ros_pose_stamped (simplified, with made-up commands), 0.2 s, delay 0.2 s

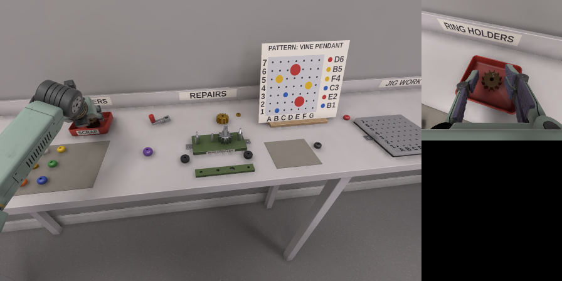R 822 416 46, 68 30 -67, 40 -92 0, 52. Camera 241 0 441, 75 0 -66, -1 -100 0
pose: {position: {x: 0.8217, y: 0.4162, z: 0.0465}, orientation: {x: -0.893, y: -0.187, z: -0.401, w: 0.082}}
gripper: {position: 0.0522}

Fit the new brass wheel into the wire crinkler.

pose: {position: {x: 0.8242, y: 0.3571, z: 0.0871}, orientation: {x: -0.905, y: -0.114, z: -0.406, w: 0.049}}
gripper: {position: 0.0561}
